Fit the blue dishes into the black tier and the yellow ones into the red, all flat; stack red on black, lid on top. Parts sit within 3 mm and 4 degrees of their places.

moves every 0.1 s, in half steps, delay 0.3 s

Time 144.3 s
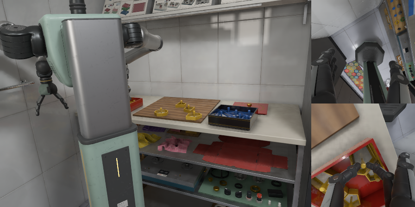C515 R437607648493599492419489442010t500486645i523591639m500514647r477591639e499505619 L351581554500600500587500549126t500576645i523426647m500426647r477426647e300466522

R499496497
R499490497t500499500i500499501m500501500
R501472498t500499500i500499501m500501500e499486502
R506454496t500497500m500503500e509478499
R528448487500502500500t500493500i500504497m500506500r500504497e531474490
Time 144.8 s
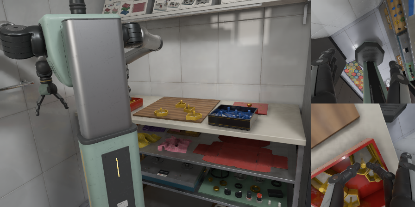C515 R437607648493599492420489442013t500484646i523591638m500515647r477591639e499505619 L351581554500600500587500549126t500576645i523426647m500426647r477426647e300466522

R556452474500504500500t500494500i500506495m500504500r500508494
R586466463500504500500t500496499i500505496r500509493
R605484455500506500500t500499499i500504497r500507494
R615494452500506500500i500510491r500505496
R618498449500506500500i500509492
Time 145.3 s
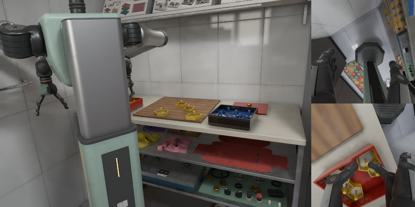C515 R446596645492599492418489443023t500479646i523593637m500520647r477596635e508499616 L351582554500600500587500549126t500576645i523426647m500426647r477426647e300466522

R618498449500506500500i500507494
R616496450500506500500
R616498448500506500500i500503498
R617498447500506500500i500504496e561488403
R617498442500508500500i500502498e555488401
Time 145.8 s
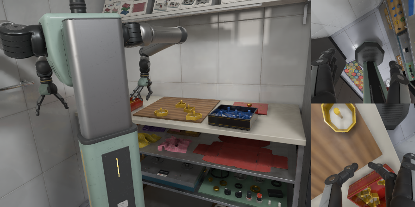C515 R478595632491599493415489448023t500479645i523598633m500520647r477602629e534496597 L352581554500600500587500549126t500576645i523426647m500426647r477426647e300466522

R612496438500508500500i500502498e547486398
R609496433500506500500e534482400
R609498427500506500500e530480394
R603498422500506500500e520480399
R599498419500506500500e513478400
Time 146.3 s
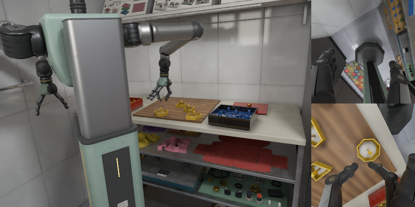C515 R510595617490599494412488453023t500479645i523602629m500520647r477602629e551492569 L352581554500600500587500549126t500576645i523426647m500426647r477426647e300466521

R596498418500506500500e506474407
R589500417500506500500e500480413
R578506424500506500500
R568512435500506500500
R549522454
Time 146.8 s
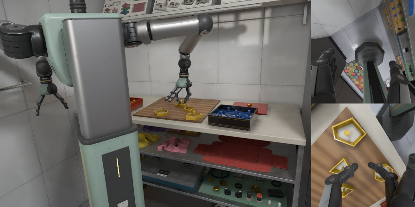C515 R537595596489599495410488459023t500479645i523602629m500520647r477602629e556486540 L351581553500600500587500549126t500576645i523426647m500426647r477426647e300466522

R527528473
R510518489
hold
hold
hold
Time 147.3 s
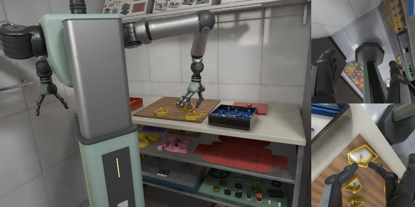C515 R551601583488599495409487461023t500479645i523602629m500520647r477602629e556483529 L351581553500600500587500549126t500576645i523426647m500426647r477426647e300466521

R497512497
R494528498t500501500m500498499
R494530498t500502499i500499501m500495498e503520510
R499524497t500503499i500495504m500494498r500497502e502520505
R499514497t500502500i500501500m500498500r500500499
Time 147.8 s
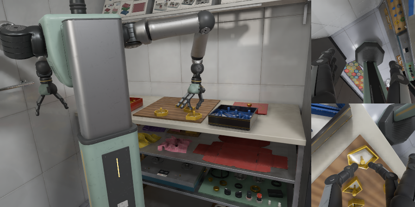C515 R551603583488599495409487461023t500479645i523602629m500520647r477602629e556484529 L351581553500600500587500549126t500576645i523426647m500426647r477426647e300466521

Rt500503501m500498501r500501499
Rt500503501m500498501
Rt500504501i500501499m500496501
Rt500505500m500496500
Rt500501500m500495500
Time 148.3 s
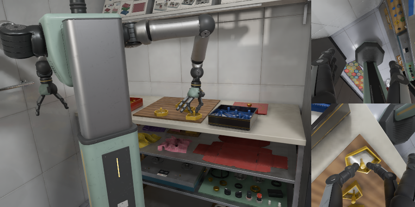C515 R550608583488599495409487461016t500482645i523602630m500515646r477602629e556488531 L351581554500600500587500549126t500576645i523426647m500426647r477426647e300466522

Rt500502499m500497499
Rt500504498i500497503m500493497r500496503
Rt500505498i500495504m500494497r500494505
R501494498t500505498i500494505r500494505
R498474499i500494505m500494498r500494505
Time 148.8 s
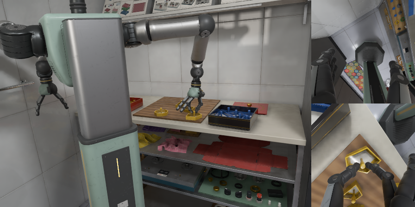C515 R550608583488599495409487461010t500484645i523602629m500512647r477601630e556488531 L351581554500600500587500549126t500576645i523426647m500426647r477426647e300466522

R498450499i500494505r500494505
R496428501i500493505r500495504
R487418506i500496502r500498501
R461436533i500498501r500501499e500486506
R431462560500502500500i500498501r500501499e506510543
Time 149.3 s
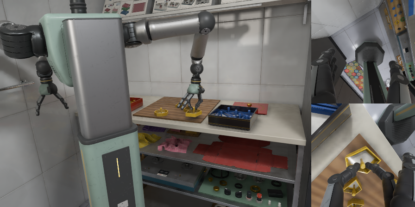C515 R550601583489599495409487461010t500484645i523594636m500512647r477594637e556485529 L352581554500600500587500549126t500576645i523426647m500426647r477426647e300466522

R413484581r500498501e509520576
R404494589e507524592
R396498588500502500500e498530606
R394498583r500498501e493526608
R392498576e483526611
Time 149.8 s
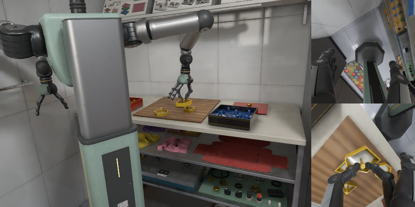C515 R532589600489599495408488462010t500484645i523589639m500512647r477590638e556484541 L352581554500600500587500549126t500576645i523426647m500426647r477426647e300466522

R389498571e474522612
R384498569501502503500e464526610
R383498564
R380498561
R378498556
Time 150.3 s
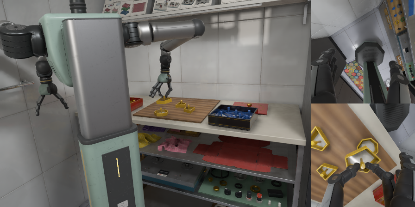C515 R505589620489599495408488463010t500484645i523589639m500512647r477588639e552489565 L351582553500600500587500549126t500576645i523426647m500426647r477426647e300466522

R379498552502502501500
R377498551
R377498551
R375498553500502500500e398508589
R377498551e390504581
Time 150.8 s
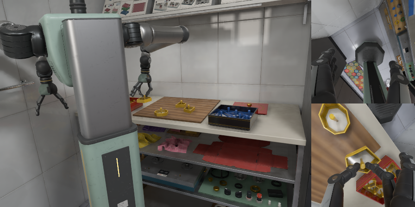C515 R472589636489599496407488465010t500484645i523589639m500512647r477588639e536495594 L351581554500600500587500549126t500576645i523426647m500426647r477426647e300466522

R377496551
R378498549e381498559
R380498550e376494549
R392498546502502501500e379496539
R404500537e388490528
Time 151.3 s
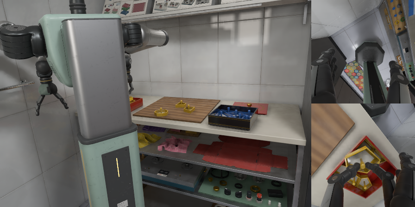C515 R438589651489599495407488466010t500484645i523589639m500512647r477588639e508498616 L351581554500600500587500549126t500576645i523426647m500426647r477426647e300466522

R428504529e412494515
R452508521e435504509
R478506507
R494500500
hold
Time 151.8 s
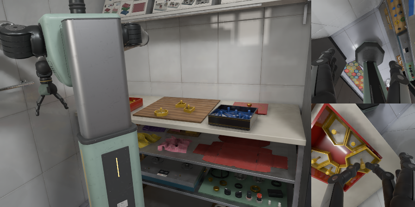C515 R411591663489599495407488466010t500484645i523589639m500512647r477588639e476496625 L351582553500600500587500549126t500576645i523426647m500426647r477426647e300466522

hold
hold
hold
R500502500498504499500
R502508501496506499500
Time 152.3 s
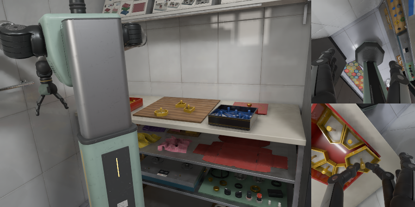C515 R410591663489599496407488466010t500484645i523589639m500512647r477588639e475497625 L351581553500600500587500549126t500576645i523426647m500426647r477426647e300466522

R502516501
R501524498
R496534499t500504499m500493497
R494538500
R496536501
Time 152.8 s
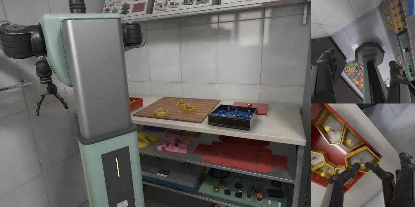C515 R411594664489599494406488469010t500484645i523589639m500512647r477588639e473498625 L351581554500600500587500549126t500576645i523426647m500426647r477426647e300466522

R499532497
R498526493
R497522490
R497510490
hold
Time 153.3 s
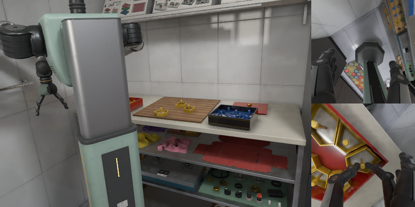C515 R410604664489599494406488469010t500484645i523589639m500512647r477588639e469504625 L351582554500600500587500549126t500576645i523426647m500426647r477426647e300466522

R501498498
hold
hold
hold
R499496497
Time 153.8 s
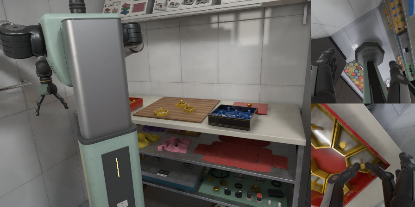C515 R409607663489599494406488469010t500484645i523589639m500512646r477588639e469505624 L351581553500600500587500549126t500576645i523426647m500426647r477426647e300466522

R499498497500498500500
Rt500503499m500495498
R499500497t500501500m500498500
Rt500499500m500501500
hold
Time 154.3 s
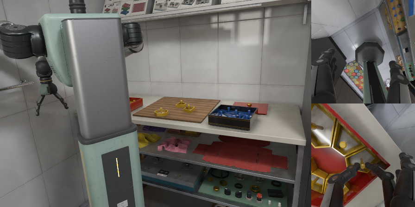C515 R409607663489599494406488468010t500484645i523589639m500511646r477588639e469505624 L351581553500600500587500549126t500576645i523426647m500426647r477426647e300466522

R501492498t500499500m500501500
R501472498t500499500m500501500
R506454496t500497500m500503500
R530446487499494502500t500495500i500504497m500507500r500505497
R561450477501486503500t500496500i500509494r500509494
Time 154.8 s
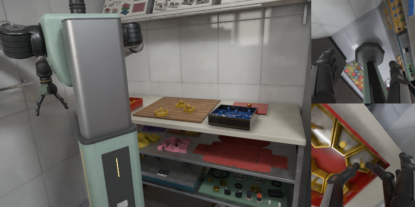C515 R409606663489599494406488468013t500482646i523589639m500513647r477588639e468505624 L351582554500600500587500549126t500576645i523426647m500426647r477426647e300466522

R590468469503478503500i500510493r500510493e598470488
R609488463501474504500i500508494r500508493
R619496460501472504500i500505496r500506495
R621496459502470505500i500504497
R622496457502470505500
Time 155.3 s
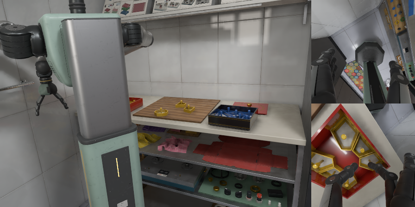C515 R424595658488599494411487457024t500478646i523598633m500520647r477597634e485498624 L351581553500600500587500549126t500576645i523426647m500426647r477426647e300466522

R620498456502472505500
R620498456503472503500
R622498457503472503500
R621498459502472505500
R621498459502472505500
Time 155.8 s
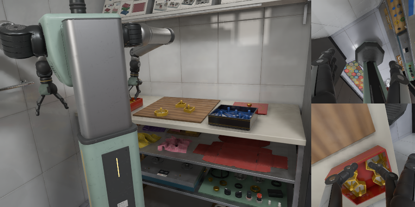C515 R460595646485599493429484432024t500478646i523603629m500520647r477602629e523496607 L351581554500600500587500549126t500576645i523426647m500426647r477426647e300466522

R619496458505470504500
R622496457505470504500
R623498455505470504500
R620498456503472503500e538502429
R622498457503472503500e531504431
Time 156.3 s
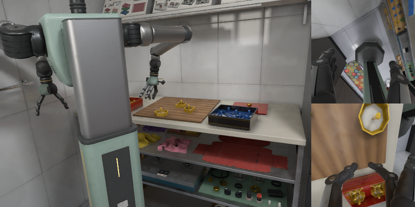C515 R490595637482598492449484416024t500478646i523602629m500520647r477602629e540495590 L351581554500600500587500549126t500576645i523426647m500426647r477426647e300466522

R619498458504472506500
R617500457504472506500
R612502460505472504500
R602506465505474504500
R586512469503480503500e505498487
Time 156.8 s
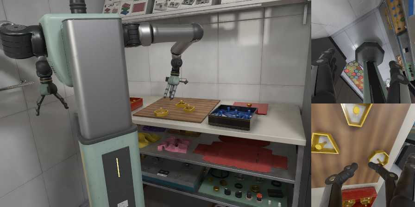C515 R527595624479597490476485404024t500478646i523602629m500520647r477602629e552494566 L352581553500600500587500549126t500576645i523426647m500426647r477426647e300466521

R559522479502488501500
R533526486
R513518492
hold
hold
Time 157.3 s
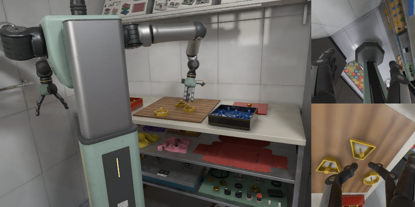C515 R547600618478597489492487401024t500478646i523602629m500520647r477602629e553493562 L352581554500600500587500549126t500576645i523426647m500426647r477426647e300466521

hold
R499512497
R499526497t500502499m500499499
R499528497t500505498i500499501m500494498r500498502
R499522497t500503500i500500499m500498500r500501500
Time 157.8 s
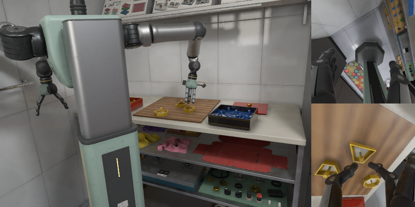C515 R547603618478597489491487401024t500478646i523602629m500520647r477602629e553493563 L351581553500600500587500549126t500576645i523426647m500426647r477426647e300466521

R501510496t500505500m500497501
Ri500501499m500497501
Rt500505500m500495500
R499498497t500505500m500495500
Rt500502500m500495500
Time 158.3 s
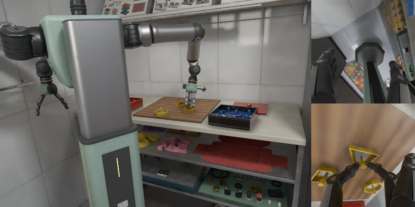C515 R548608618478597489491487401016t500482645i523599632m500516647r477602630e552494565 L351581554500600500587500549126t500576645i523426647m500426647r477426647e300466521

Rt500502499i500502498m500496498r500501499
Rt500503498i500499501m500494497r500498502
R499496497i500497502r500496503
R499476497t500505499i500497503m500493498r500496503
R499452497t500505499i500497502r500497503
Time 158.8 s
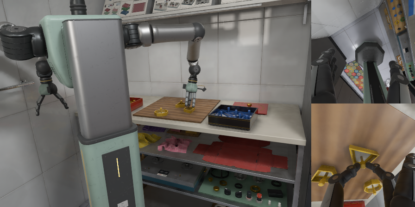C515 R548608618478597489491487401010t500485645i523600631m500513647r477601631e552494565 L351581554500600500587500549126t500576645i523426647m500426647r477426647e300466521

R496432499i500495504r500494504
R489422500
R459436515e501480498
R423458532500500500500r500496502e494482521
R398480542e487498542
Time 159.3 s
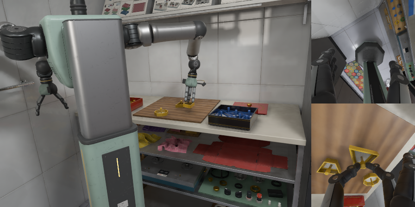C515 R547597618478597490491488401010t500485645i523595636m500513647r477594636e553491562 L351581554500600500587500549126t500576645i523426647m500426647r477426647e300466521

R388492547
R385498548
R384498550
R382498549
R383498547
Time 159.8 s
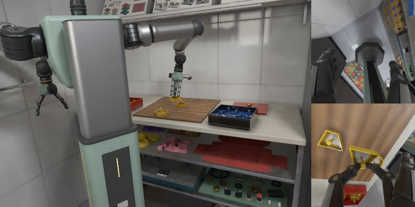C515 R523589628479597490491488401010t500485645i523593637m500513647r477589639e551489567 L351582554500600500587500549126t500576645i523426647m500426647r477426647e300466521

R383498547
R383498547
R382498549
R385498548e432516576
R386496546502500501500e427510573
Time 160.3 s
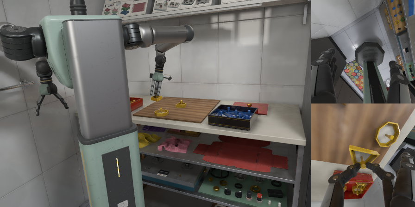C515 R491589642479597490491488401010t500485645i523593637m500513647r477589639e542495587 L351581554500600500587500549126t500576645i523426647m500426647r477426647e300466521

R389496547e418512573
R398500542e417514566
R409502535e423510553
R431506526
R456508516
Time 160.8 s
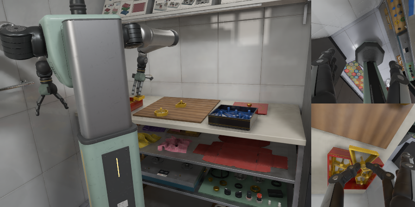C515 R460589655479597490491488401010t500485645i523593637m500513647r477589639e523499607 L351581554500600500587500549126t500576645i523426647m500426647r477426647e300466521

R481504506
hold
hold
hold
R497502497501502496500
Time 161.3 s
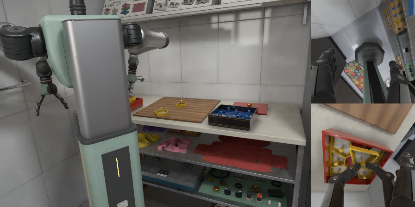C515 R447591661479597490491488401010t500485645i523593637m500513647r477589639e509502615 L351581554500600500587500549126t500576645i523426647m500426647r477426647e300466521

R495508496502506494500
R495518496
R499526496
R504532495
R506536494
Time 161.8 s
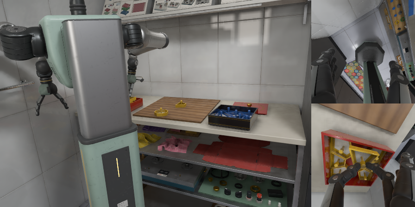C515 R446593661481598492489489401010t500485645i523593637m500513647r477589639e508502616 L351581554500600500587500549126t500576645i523426647m500426647r477426647e300466521

R505536493
R502534494
R499528497500500500500
R501522498
hold
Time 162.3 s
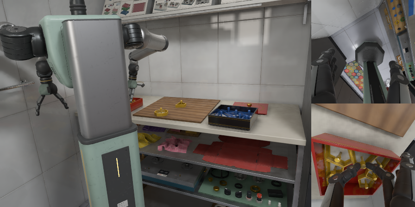C515 R447603660481598491489489401010t500485645i523593637m500513647r477589639e507506616 L351581554500600500587500549126t500576645i523426647m500426647r477426647e300466521

R499500496
hold
hold
R501498498
R500500500t500503499m500495498
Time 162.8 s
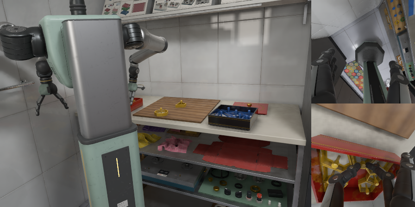C515 R447607660481598491489489401010t500485645i523593637m500513647r477589639e506508616 L351581554500600500587500549126t500576645i523426647m500426647r477426647e300466521

R499502497t500501500m500498500
Rt500499500m500501500
R499496497
R499492497t500499500m500501500
R499472497t500499500m500501500
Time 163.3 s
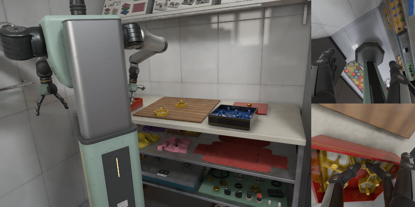C515 R447607661481598491489489401010t500485645i523593637m500513647r477589639e506508616 L351581554500600500587500549126t500576645i523426647m500426647r477426647e300466521

R505452498t500497500m500503500
R532446493500502500500t500494500i500503498m500506500r500505497
R564452489500504500500i500506495r500508495
R595468483500506500500t500497499i500507494m500503499r500509494
R618484481499508502500i500504497r500508494
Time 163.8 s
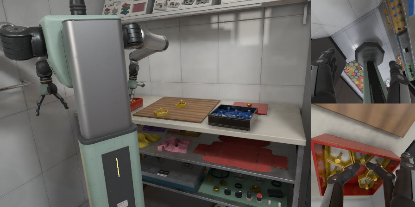C515 R448600661481598492489489401016t500482646i523593637m500516647r477589639e508506615 L351582554500600500587500549126t500576645i523426647m500426647r477426647e300466521

R626496480499508502500i500503498r500506495
R628498480500506500500i500504497r500504496
R629498479500506500500i500504496r500503498
R629496479499508502500i500504496
R628496480499508502500
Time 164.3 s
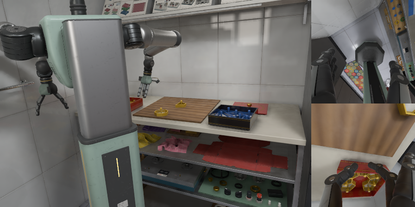C515 R478595656479598493482489402023t500478645i523598633m500520646r477600631e526501604 L352581554500600500587500549126t500576645i523426647m500426647r477426647e300466521

R628498480500508500500
R629498479500508500500
R620500480500506500500
R609506482500506500500
R593512485500506500500
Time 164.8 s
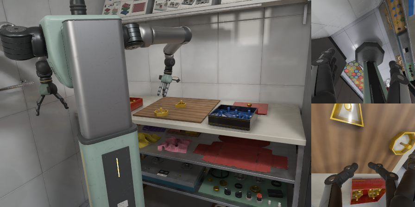C515 R513595652478597494475488404023t500478645i523602629m500520646r477602629e539496590 L351581554500600500587500549126t500576645i523426647m500426647r477426647e300466521

R564522487
R537528492
R514518497
hold
hold
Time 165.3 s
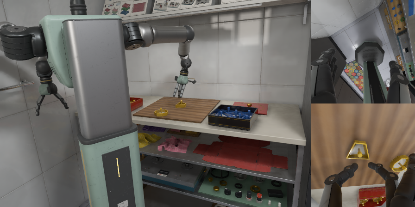C515 R538599648477597494471488405023t500478645i523602629m500520646r477602629e542495586 L351581554500600500587500549126t500576645i523426647m500426647r477426647e300466521

hold
R501512496
R505526498t500501500m500499500
R503526499t500502500i500499501m500497500
R501520498t500503499i500496503m500495498r500497502
